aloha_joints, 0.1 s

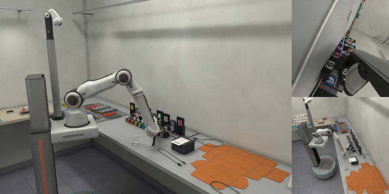R joints 19 61 99 -54 -88 -35, 734 32 850, 93 29 -25, -30 95 0, 0, tips 22 57 155, 26 74 157, 9 64 89, -14 61 79, -31 60 72. Torso joints 578. Base. Camera -27 -1579 1538, 34 91 -24, 94 -35 -1
[0.336, 1.056, 1.722, -0.935, -1.537, -0.603, 0.00, 0.022, 0.057, 0.155, 0.026, 0.074, 0.157, 0.009, 0.064, 0.089, -0.014, 0.061, 0.079, -0.031, 0.060, 0.072, 0.578, 0.000, 0.000, 0.000]

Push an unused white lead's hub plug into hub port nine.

[0.338, 1.080, 1.720, -0.917, -1.543, -0.613, 0.00, 0.026, 0.066, 0.150, 0.028, 0.065, 0.152, 0.009, 0.063, 0.090, -0.015, 0.062, 0.079, -0.031, 0.060, 0.072, 0.577, 0.000, 0.000, 0.000]
